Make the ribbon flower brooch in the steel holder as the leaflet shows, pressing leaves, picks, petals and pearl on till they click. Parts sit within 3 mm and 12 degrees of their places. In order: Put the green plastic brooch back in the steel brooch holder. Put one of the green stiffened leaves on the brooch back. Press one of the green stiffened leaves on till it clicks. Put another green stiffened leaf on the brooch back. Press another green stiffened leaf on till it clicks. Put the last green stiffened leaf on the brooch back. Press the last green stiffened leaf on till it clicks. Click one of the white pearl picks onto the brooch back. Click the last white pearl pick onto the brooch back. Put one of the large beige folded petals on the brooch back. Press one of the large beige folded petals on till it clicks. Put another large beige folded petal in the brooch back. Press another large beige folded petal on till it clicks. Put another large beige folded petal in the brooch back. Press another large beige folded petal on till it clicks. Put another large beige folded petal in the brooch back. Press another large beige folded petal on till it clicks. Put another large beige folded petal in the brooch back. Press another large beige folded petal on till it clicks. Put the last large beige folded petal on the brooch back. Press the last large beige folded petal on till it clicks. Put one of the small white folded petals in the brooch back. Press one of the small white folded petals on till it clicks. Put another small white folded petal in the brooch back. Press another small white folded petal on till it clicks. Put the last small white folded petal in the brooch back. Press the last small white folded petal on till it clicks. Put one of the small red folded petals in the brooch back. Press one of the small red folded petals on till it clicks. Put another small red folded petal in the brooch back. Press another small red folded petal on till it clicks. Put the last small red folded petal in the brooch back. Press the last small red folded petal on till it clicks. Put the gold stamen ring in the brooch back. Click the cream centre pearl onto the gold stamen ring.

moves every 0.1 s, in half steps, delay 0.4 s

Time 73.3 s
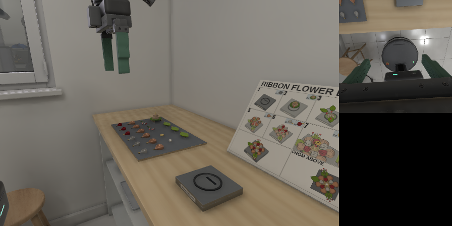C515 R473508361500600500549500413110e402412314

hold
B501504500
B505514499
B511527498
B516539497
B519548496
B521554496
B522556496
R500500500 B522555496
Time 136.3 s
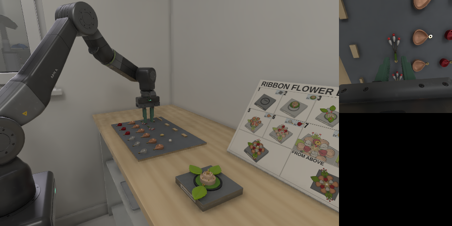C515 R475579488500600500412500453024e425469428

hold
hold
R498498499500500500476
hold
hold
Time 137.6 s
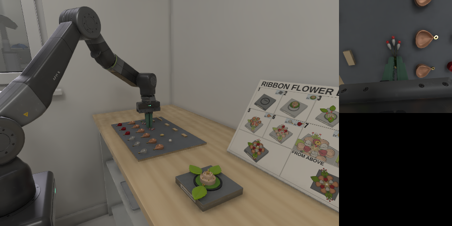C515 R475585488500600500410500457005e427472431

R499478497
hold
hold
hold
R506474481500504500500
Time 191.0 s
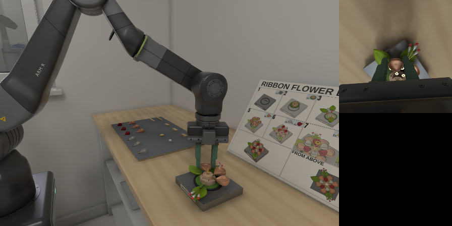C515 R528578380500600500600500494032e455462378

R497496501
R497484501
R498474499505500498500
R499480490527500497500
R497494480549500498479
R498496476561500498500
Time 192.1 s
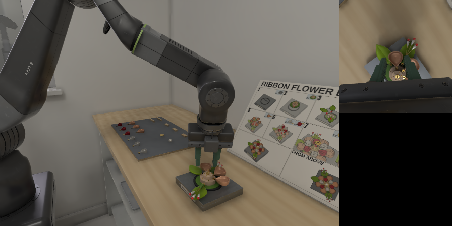C515 R528575376501594535600501494029e455460367

R498510499
R498518499
R497516501
R497510501
R497512501
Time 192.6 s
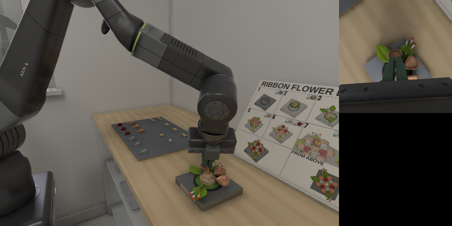C515 R528574374502589545600500494004e456461361

R497516501
hold
hold
R496490500499500502539
R496466500
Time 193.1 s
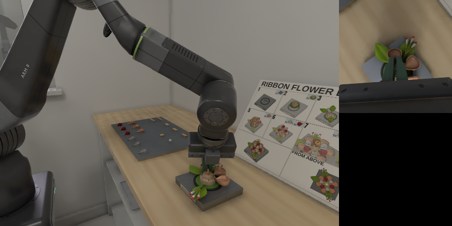C515 R528577375503589546600500494004e458462361

R494452506
R488456516498502499500
R474474542496508500500
R459490571493516501500
R447498594490522501500
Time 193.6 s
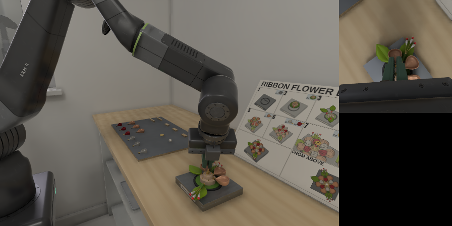C515 R528573374502589546600501494004e456461361

R438500605487528502500
R436500609485534503500
R437500607485538505500
R435500606484540507500
R435500606484540507500
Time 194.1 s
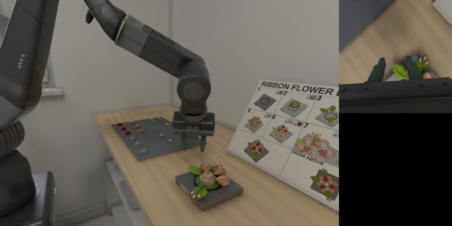C515 R518569392507592539598501481043e445454369

R434498608486538508500
R435500606487540511500
R435500606489540512500
R434500608489540512500
R433500607490540513500
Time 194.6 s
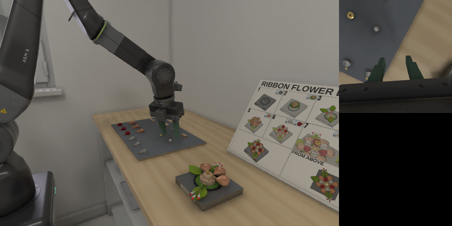C515 R501569421513597521585500448043e430449385

R433500607490538513500
R433502607493532512500
R437508602496526511500
R449526581497520510500
R465544558499514506500
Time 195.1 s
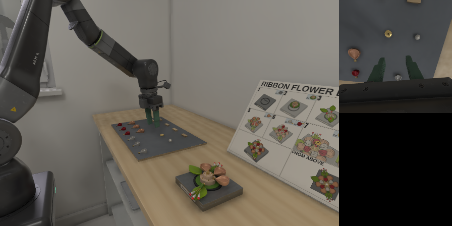C515 R483569451508600505560500420043e423451401

R480546530
R493534508
R499516497502500501500
hold
hold
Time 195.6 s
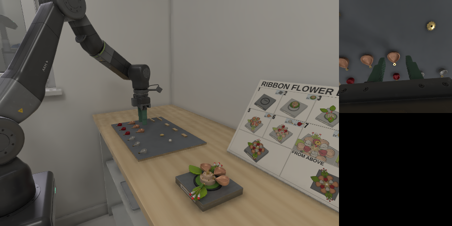C515 R469576473501600499544499410043e421459417

hold
R499500497
R499502497
R499512497
R498522499
R500522500
R499516497
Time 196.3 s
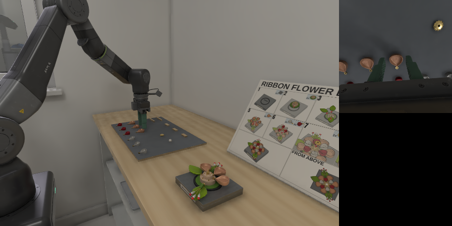C515 R469580473500600500543500410043e422461420

R499508497
R499502497
hold
R499498497500502500497
hold
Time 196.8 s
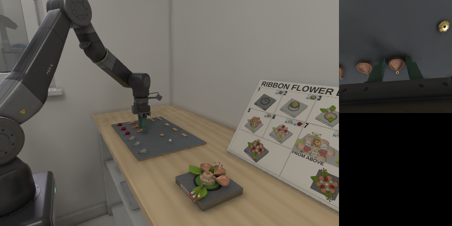C515 R469585474500600500543500410043e423464422

hold
hold
R500500500500500500497
hold
R499498497500500500497
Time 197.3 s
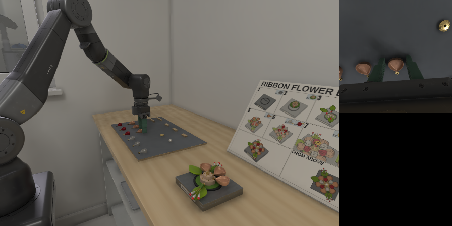C515 R469585473500600500543500410041e423464422

hold
R499498497502500501497
hold
R501498498501500498497
R499492497
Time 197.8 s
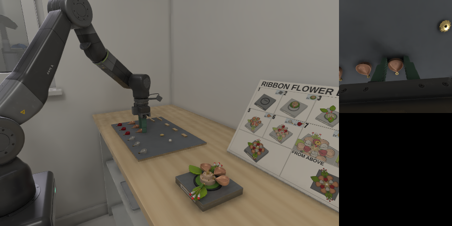C515 R469585474500600500543500410034e423464423

R499484497
R499474497
R498470499
R498478499
hold
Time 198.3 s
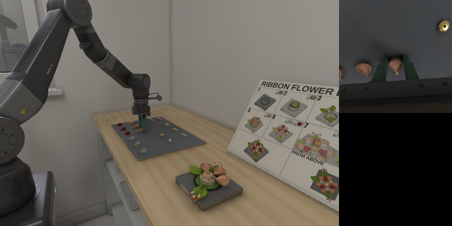C515 R469585474500600500543500410032e423464422

R499498497
hold
hold
R499498497
R500498496
hold
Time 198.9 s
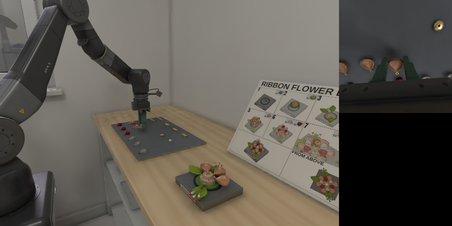C515 R469580474500600500543500410032e422462420

R500498496
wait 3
R507472479500488500500
R519448455500474500500
R536444421500456500500
R549458394500440500500
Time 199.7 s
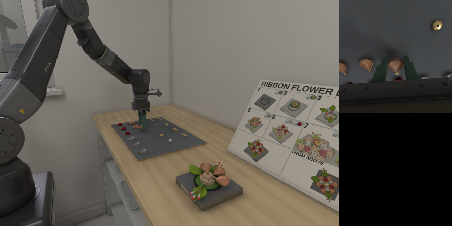C515 R469580473500600500543500410032e422461420

R555476379500430500500
R556490378500426500500
R556498378498426499500
R557500376498426499500
R557500376498424499500
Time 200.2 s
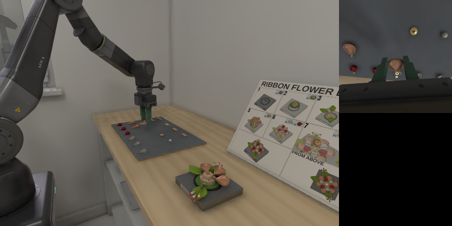C515 R477570458500600501569500427032e422454408

R557500376498424499500
R557498376498424499500
R557498376498424499500
R557500376499426497500
R556500378499426497500
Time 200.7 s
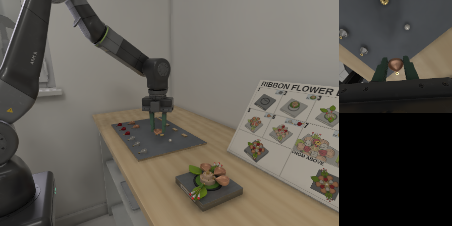C515 R492569425499600501599501489032e429451393

R554500381498428499500
R551502391498436499500
R537510420498454499500
R522516453498472499500
R509526480498488499500
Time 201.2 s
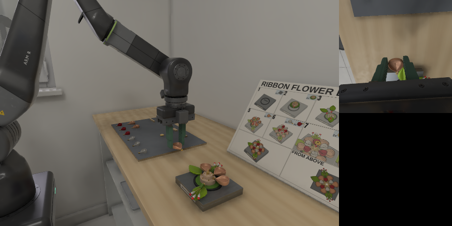C515 R508569392500600501583500556032e437451380

R501528494
R498518499
hold
hold
hold
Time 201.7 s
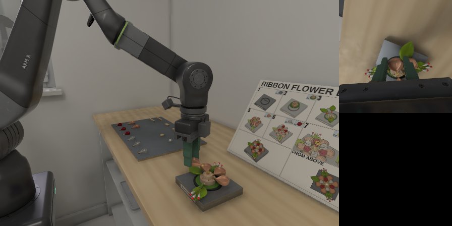C515 R517572373499600500556500583032e446455374

hold
hold
R498500503
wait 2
R497498501
hold
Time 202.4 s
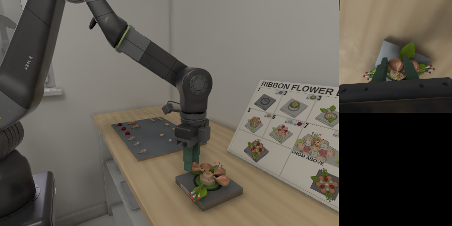C515 R517575373500600500557500582032e447455374

hold
R496504500500498500500
R494510499500496500500
R496510500
R498506499
R498506499
R498506499
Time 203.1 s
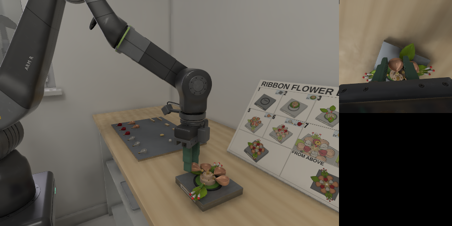C515 R516576374500600500556500583032e447455374

hold
hold
hold
R498500499500500500505
hold
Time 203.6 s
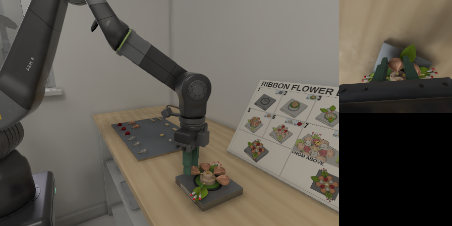C515 R516578374500600500555500583032e448456374

hold
R497498501
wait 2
R500490500
R500478500
R502476497507500511500
R508486493522500531500
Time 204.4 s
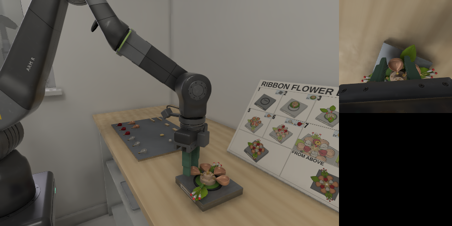C515 R516578374499600500555500583037e448456375

R518496489533500547479
R521498487537500553500
R516496488527500541470
R505496496514500520500
R497496501
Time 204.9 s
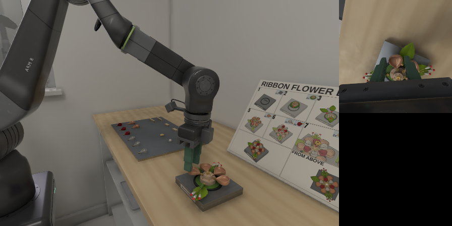C515 R517574373489599507555500583037e451458372

hold
hold
hold
hold
hold
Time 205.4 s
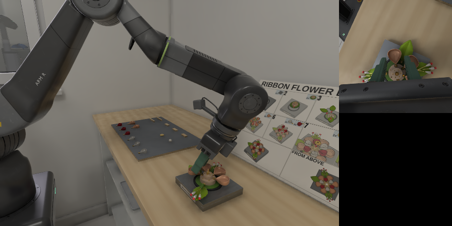C515 R521574371462589525555500583037e466470366

R497504501
R497512501
R497516501
R497514501
R497512501
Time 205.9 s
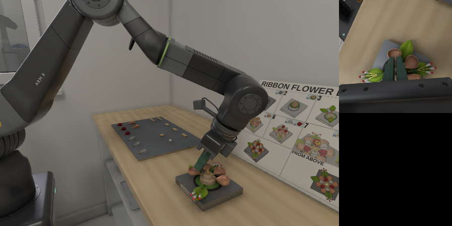C515 R521574371462589525555500583004e466470366

R497514501
R497516501
hold
hold
R498488499500500500539
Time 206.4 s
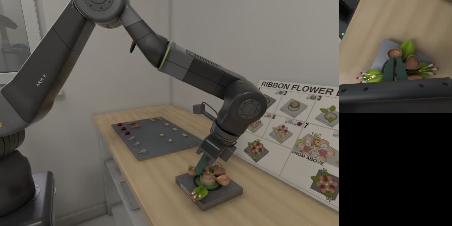C515 R521577371462589525555500583004e467471366

R497466501
R493452508498502499500
R489456519497506498500
R477474549498518496500
R461490581497532494500
R449498602493546492500
